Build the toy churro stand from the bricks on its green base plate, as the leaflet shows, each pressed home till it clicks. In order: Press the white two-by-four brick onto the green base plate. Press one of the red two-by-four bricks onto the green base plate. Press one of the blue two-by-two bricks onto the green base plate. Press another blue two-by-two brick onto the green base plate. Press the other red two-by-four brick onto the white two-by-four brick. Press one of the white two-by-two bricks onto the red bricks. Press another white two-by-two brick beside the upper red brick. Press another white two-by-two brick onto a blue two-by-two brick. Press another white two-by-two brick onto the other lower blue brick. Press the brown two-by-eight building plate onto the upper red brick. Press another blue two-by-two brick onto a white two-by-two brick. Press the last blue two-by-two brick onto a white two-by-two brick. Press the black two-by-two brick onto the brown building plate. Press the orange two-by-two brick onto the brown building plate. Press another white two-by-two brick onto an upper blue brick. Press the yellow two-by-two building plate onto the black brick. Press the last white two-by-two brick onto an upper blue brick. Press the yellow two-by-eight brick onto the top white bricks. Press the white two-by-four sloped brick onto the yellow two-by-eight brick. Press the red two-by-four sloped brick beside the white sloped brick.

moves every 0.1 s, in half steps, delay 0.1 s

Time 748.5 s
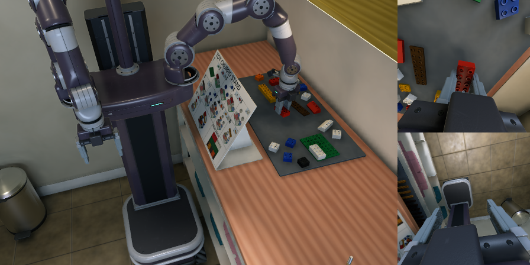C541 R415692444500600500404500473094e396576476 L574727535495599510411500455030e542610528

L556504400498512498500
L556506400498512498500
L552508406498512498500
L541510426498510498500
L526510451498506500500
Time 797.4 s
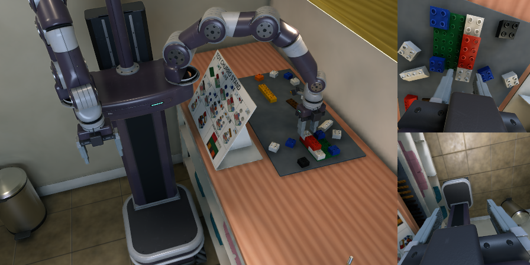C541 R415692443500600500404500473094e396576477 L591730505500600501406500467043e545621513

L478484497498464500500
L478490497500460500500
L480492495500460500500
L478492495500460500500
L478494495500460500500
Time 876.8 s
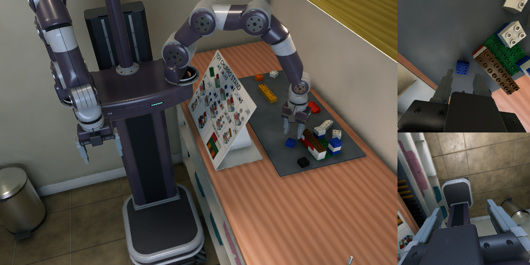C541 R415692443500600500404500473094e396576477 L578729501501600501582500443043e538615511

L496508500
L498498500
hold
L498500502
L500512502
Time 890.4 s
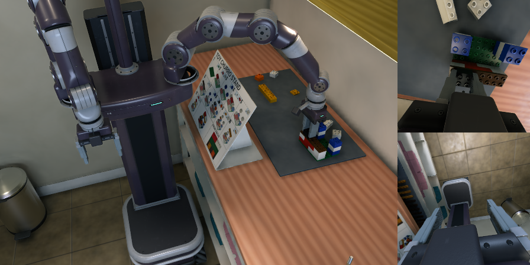C541 R414692444500600500404500473094e396576476 L593728502499600500534500406030e544623512

L498516502
L498508502
L498500502
hold
L498498502
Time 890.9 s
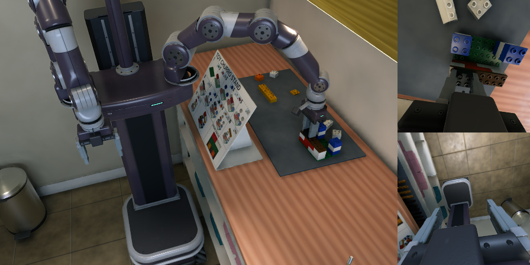C541 R415692443500600500404500473094e396576476 L593728502499600500534500406030e544622512

hold
hold
L498498502500500500513
hold
hold
hold
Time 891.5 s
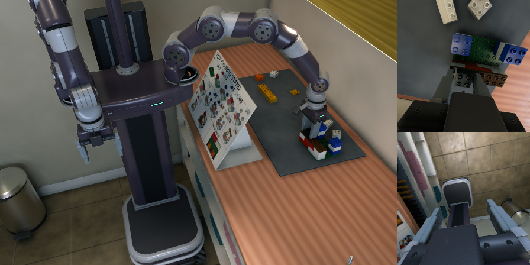C541 R415692443500600500404500473094e396576477 L593728502499600500534500406043e544622512

L496498500
hold
hold
hold
L498474502
L496454508
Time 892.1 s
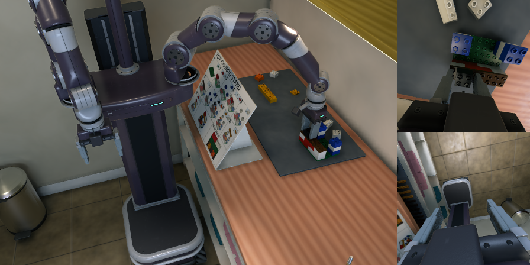C541 R415692443500600500404500473094e396576477 L592728502499600500534500406043e544622512

L488452543500498498500
L477470581500494500500
L470484605500492500500
L469496613500492500500
L469504615502494500500
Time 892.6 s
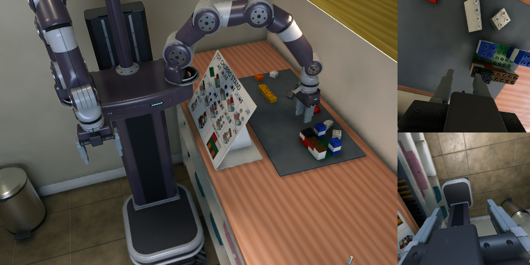C541 R415692444500600500404500473094e396576477 L588720518500600499538499407043e540613520

L469506615502492500500
L467508613502492500500
L467508613502492500500
L467510615502492502500
L469510615502492502500
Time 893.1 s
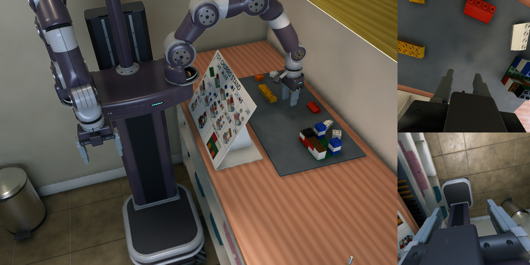C541 R415692444500600500404500473094e396576476 L580722547500600499544499410043e537610537

L469512615502492500500
L469512613502492500500
L469512615502492500500
L469512613502492500500
L469514613502492500500
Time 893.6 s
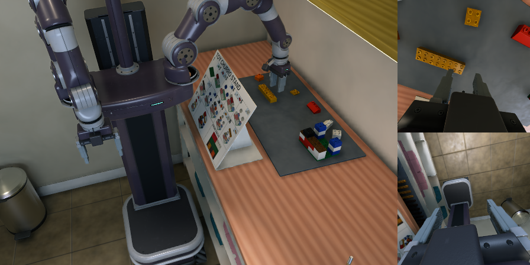C541 R415691444500600500404500473094e396576476 L572725577500600499550499413043e534613555

L469514613502492500500
L469516613502492500500
L469518613502492500500
L471520611502492500500
L470520605502494500500
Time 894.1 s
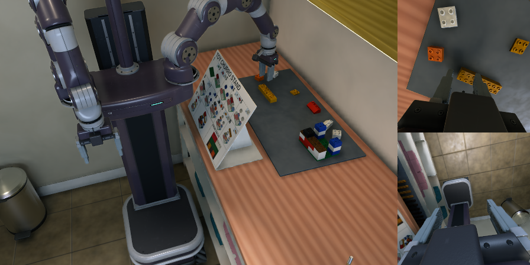C541 R415691444500600500404500473094e396576476 L564729606500600499556499417043e529621572

L477520581502494500500
L484518555
L491512526
hold
L500498500
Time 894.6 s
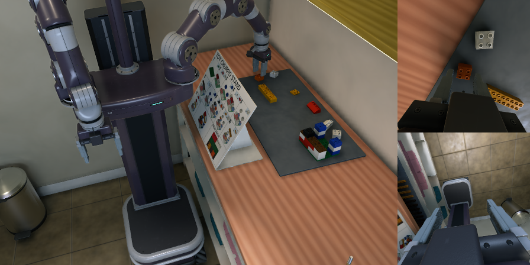C541 R415691444500600500404500473094e396576476 L560734621500600499559499419043e525631583

hold
L500500498
L500512498
L498524496502500498500
L498530496
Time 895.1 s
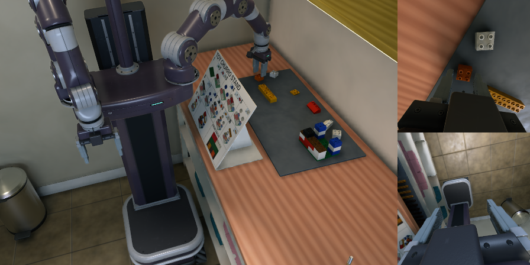C541 R415691444500600500404500473094e396576476 L560736621500600500559500419043e525632583

L498526498
L500516498
hold
hold
hold
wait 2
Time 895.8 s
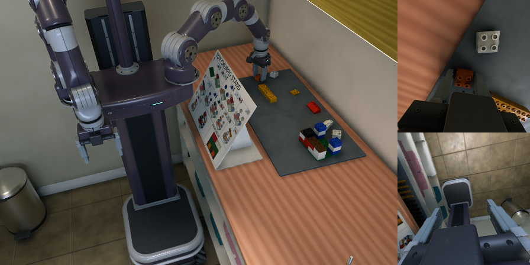C541 R415691444500600500404500473094e396576476 L560741621501600500559500419043e526636583

hold
L498498496
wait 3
L500498500500500500460
L500498500500500500460
L498498498500500500462
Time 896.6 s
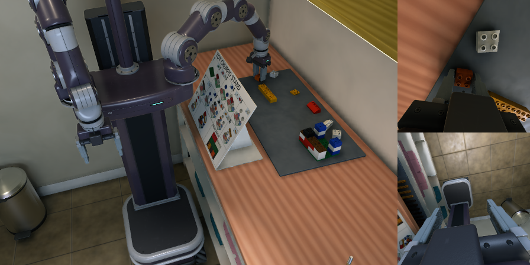C541 R415691444500600500404500473094e396576476 L560741621501600500559500419031e526636583

hold
hold
hold
L500472498
L502448494
L509442466500502500500
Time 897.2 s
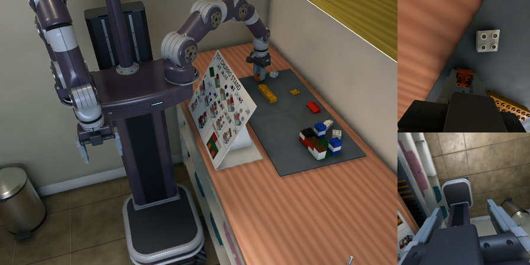C541 R415691444500600500404500473094e396576476 L560739621501600500559500419030e526634583

L515454431500504500500
L522464407500506500500
L526474397498506502500
L528480391498506502500
L528482391498506500500
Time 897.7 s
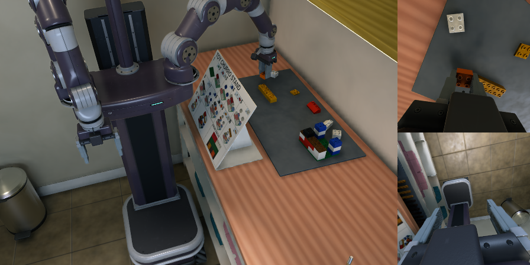C541 R415691444500600500404500473094e396576477 L565728604500600501556501417030e528620572

L526482393498508498500
L528482393498508500500
L528484391498506500500
L528484391498506500500
L528484391498506500500
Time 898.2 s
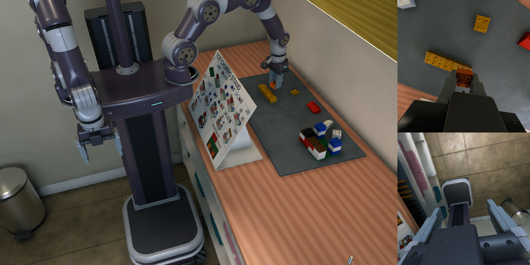C541 R415691444500600500404500473094e396576477 L573724576500600501551501414030e533612556

L528486391498506500500
L528486393498508500500
L526488393498508500500
L528488391498506498500
L528488391498506498500
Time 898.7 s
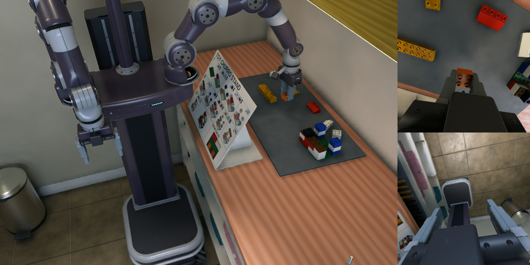C541 R415692444500600500404500473094e396576477 L580721549500600501546501411030e537609539

L528488393498506500500
L530488391498506500500
L528490391498508500500
L528490391498508498500
L528494391498506498500
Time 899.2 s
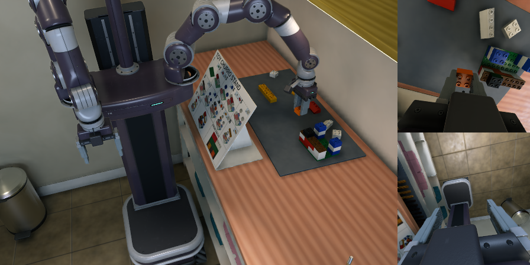C541 R415692444500600500404500473094e396576477 L587718524500600501541501409030e539610523

L528498393498506500500
L528502393498506500500
L526506399498506500500
L521510421500506498500
L514510445
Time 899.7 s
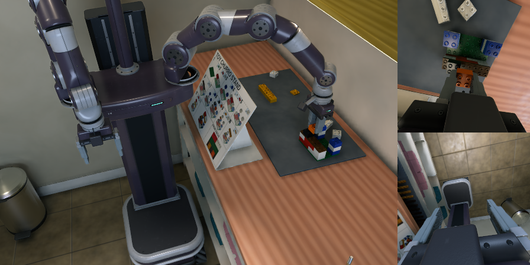C541 R415692443500600500404500473094e396576477 L596718494500600501536501407030e542618508

L507504472498502498500
L500500492
hold
hold
hold
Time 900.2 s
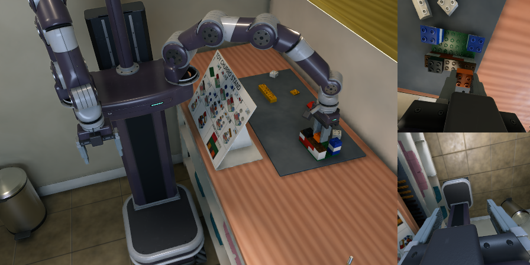C541 R415692443500600500404500473094e396576477 L598720486501600500534500406030e543622504

hold
L498498502
hold
hold
hold
L498518504
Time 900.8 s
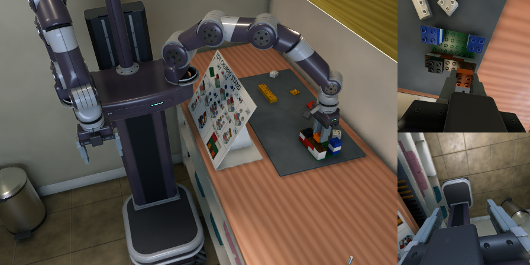C541 R415692443500600500404500473094e396576477 L598720486501600500534500406030e543622504

L500538506500500502500
L500534504
L500516502
hold
hold
